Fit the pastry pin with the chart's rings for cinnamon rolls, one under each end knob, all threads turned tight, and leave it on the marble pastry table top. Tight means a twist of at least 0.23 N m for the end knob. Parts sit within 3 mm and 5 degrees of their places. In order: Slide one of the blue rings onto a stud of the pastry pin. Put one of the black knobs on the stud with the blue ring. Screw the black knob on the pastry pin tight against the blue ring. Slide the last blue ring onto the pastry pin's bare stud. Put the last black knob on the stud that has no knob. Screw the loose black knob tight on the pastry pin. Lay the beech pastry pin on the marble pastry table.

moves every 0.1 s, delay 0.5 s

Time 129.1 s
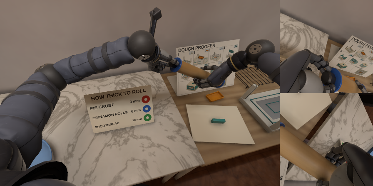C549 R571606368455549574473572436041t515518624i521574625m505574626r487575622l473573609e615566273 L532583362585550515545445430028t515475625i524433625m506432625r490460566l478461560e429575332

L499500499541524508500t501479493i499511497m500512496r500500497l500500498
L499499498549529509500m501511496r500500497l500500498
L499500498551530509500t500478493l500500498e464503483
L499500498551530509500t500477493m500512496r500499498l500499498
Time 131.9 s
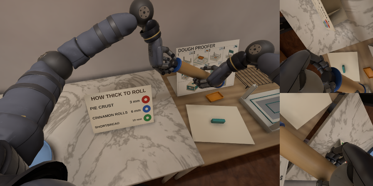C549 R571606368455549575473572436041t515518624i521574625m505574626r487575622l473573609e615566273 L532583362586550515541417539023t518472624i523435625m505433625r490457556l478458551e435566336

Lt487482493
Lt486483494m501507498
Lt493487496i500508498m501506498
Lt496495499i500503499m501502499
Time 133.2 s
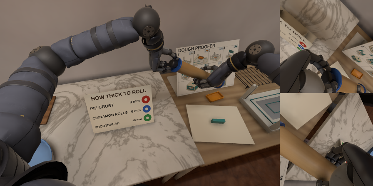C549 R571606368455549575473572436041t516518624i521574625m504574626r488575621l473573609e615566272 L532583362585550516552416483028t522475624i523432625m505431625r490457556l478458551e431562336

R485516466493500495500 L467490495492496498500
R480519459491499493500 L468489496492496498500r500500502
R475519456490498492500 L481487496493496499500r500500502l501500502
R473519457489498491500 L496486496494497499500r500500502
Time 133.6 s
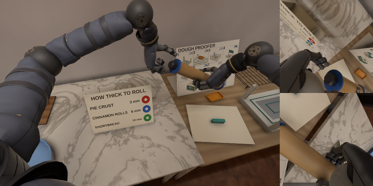C549 R571608366456551574473571435041t516518624i521574625m504574626r488575621l473572609e616566272 L526580361585550516550414504061t517491624i523415625m506415625r490459561l478460555e429562335

R470518459488498491500 L506491497496498499500r500500502
R467517460487497491500 L508497499498499500500l500500501
R465515462486497490500 L505500500r500501501
R462514463486497490500e479499524 Lr500501501
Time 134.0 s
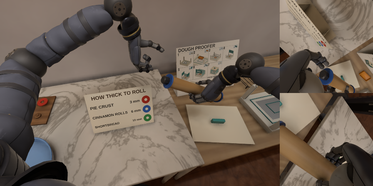C549 R564616351460562567480565427041t516518624i521574625m504574626r488575621l473572609e619567268 L513576360585550516547414518064t515493624i523414625m506414625r490459563l478460557e418561332

R460513465486497490500 Ll501501501
R459513466486497490500
R458513468486497491500t500542485r500494499
R457514469486498491500
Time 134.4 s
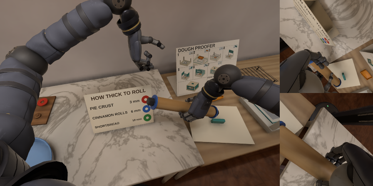C549 R550625333468578553491553416041t516518624i521574625m504574626r488575621l473572609e617568270 L515573359585550515546414524064t515493624i523414625m506414625r490459565l478460559e419560333

R456515470487498492500
R454516472487499492500
R455519475488500493500
R457523478489500494500
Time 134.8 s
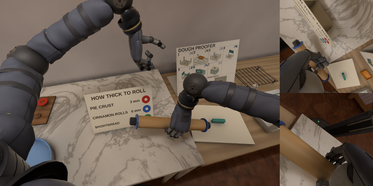C549 R534632318479591535501536407041t516518624i521574625m504574626r488575621l473572609e607568281 L515573359585550515546414524064t515493624i523414625m506414625r490460566l479461560e420560333

R466526484491500495500e456528502
R476526489493500496500e465535493
R486521494495500498500e477531490
R493516497497500499500e486519493
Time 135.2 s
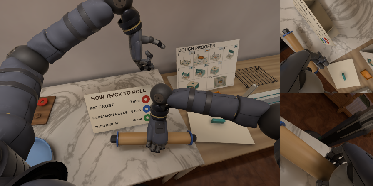C549 R515639305490598515506516401041t516518624i521574625m504574625r488575622l473572609e587574291 L515573359585550515546414524064t515493624i523414625m506414625r490460566l479461560e420560333

R498510499
R500507499499500500500
R500503500
hold
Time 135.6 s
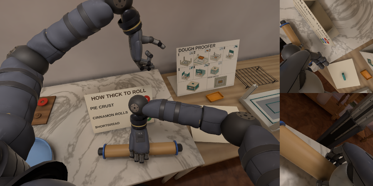C549 R502651299498600502507503400041t515518624i521574625m504574625r488575622l473572609e569586292 L515573359585550515546414524064t515493624i523414625m506414625r490460566l479461560e420560333

L500500499
hold
R500501500t499535489i500482495m500488496r501495499l500499500
Rt499514498i500493499m500495499r500498500
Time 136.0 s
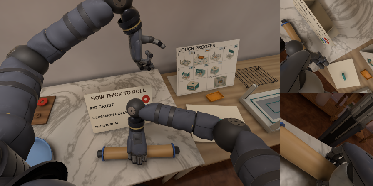C549 R501655298499600500507500400041t515518624i521574625m504574625r488574621l473572609e565591290 L515573359585550515546414524064t515493624i523414625m506414625r490460566l479461560e420559333

R500500500500501499500t500499500i500501500m500501500r500501500l500501500
Rt500498500i500502500m500502500r500502500l500502500
R500500500500499500500t500498500i500503500m500503500r500504500l500504500
R500497500t500497500i500504500m500504500r500504500l500504500
R500491500t500491499i500511500m500510500r500510500l500513500
R500481500t500485500i500518501m500517500r500517500l500518498
R500472500t500485500i500516500m500516500r500516500l499516497
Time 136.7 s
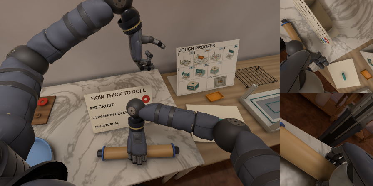C549 R501655299499600500506500400044t515516625i521575625m504574625r488575622l473572609e564591291 L515573359585550515546414524064t515493624i523414625m506414625r490460566l479461560e420560333

R500468500t500491500i500507500r500509500
R500468500l499504499
R500475499
R500484500t500501500
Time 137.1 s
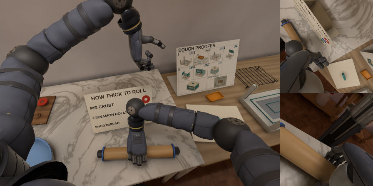C549 R501654298499600500507500400055t516511624i521581625m504581626r488581622l473580609e565590291 L515573359585550515546414524064t515493624i523414625m506414625r490460566l479461560e420559333

R500493500
hold
hold
hold
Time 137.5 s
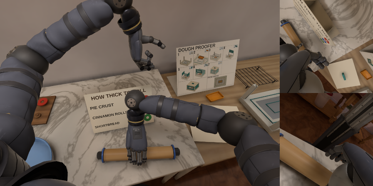C549 R501641299499600500507500400084t515497624i521596626m504596626r488597622l472597606e567585293 L515573359585550515546414524064t515493624i523414625m506414625r490460566l479461560e420559333

hold
hold
hold
hold
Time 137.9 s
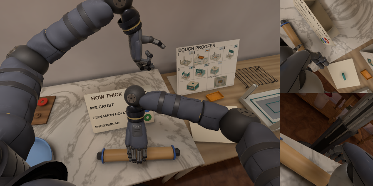C549 R501637299499600500507500400084t515498624i521596626m504596626r488597622l472596607e567583294 L515573359585550515546414524064t515493624i523414625m506414625r490460566l479461560e420559333

hold
hold
hold
hold
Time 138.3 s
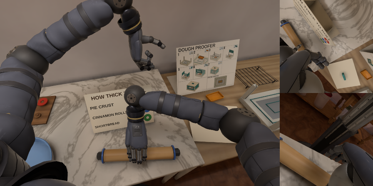C549 R501637299499600500507500400083t515498624i521596626m504596626r488597622l472596607e567583294 L515573359585550515546414524064t515493624i523414625m506414625r490460566l479461560e420559333

hold
hold
hold
hold
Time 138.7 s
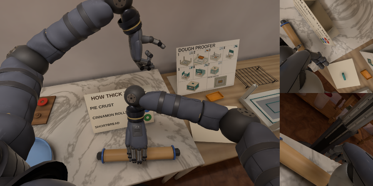C549 R501637299499600500507500400083t515498624i521596626m504596626r488597622l472596607e567583294 L515573359585550515546414524064t515493624i523414625m506414625r490460566l479461560e420559333

done
